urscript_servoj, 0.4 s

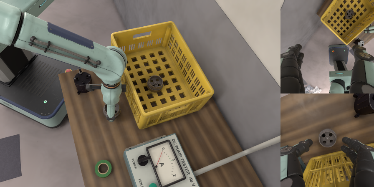R joints 4 57 14 78 -58 64 -101, 693 -168 74, 0 0 -100, -42 91 0, 92, tips 0 -58 176, 15 56 178, -15 56 178. L joints -12 29 -6 68 -50 104 67, 635 251 424, 0 0 -100, 0 -100 0, 152, tips 0 92 177, 15 -91 178, -15 -91 178. Torso joints 474. Camera 870 -477 847, -11 46 -88, 91 41 10
servoj([0.0643, 0.9939, 0.2469, 1.3671, -1.0090, 1.1192, -1.7702]) # right
rq_move(101) # right
set_thumb([0.000, -0.058, 0.176]) # right
set_index([0.015, 0.056, 0.178]) # right
set_middle([-0.015, 0.056, 0.178]) # right
servoj([-0.2181, 0.5011, -0.0965, 1.1916, -0.8705, 1.8145, 1.1622]) # left
rq_move(0) # left
set_thumb([0.000, 0.092, 0.177]) # left
set_index([0.015, -0.091, 0.178]) # left
set_middle([-0.015, -0.091, 0.178]) # left
set_torso([0.474])

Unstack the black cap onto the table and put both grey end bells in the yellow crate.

servoj([0.0661, 1.0048, 0.2445, 1.3636, -1.0102, 1.1097, -1.7656]) # right
rq_move(100) # right
set_index([0.015, 0.057, 0.178]) # right
set_middle([-0.015, 0.057, 0.178]) # right
servoj([-0.2181, 0.5024, -0.0966, 1.1899, -0.8708, 1.8157, 1.1614]) # left
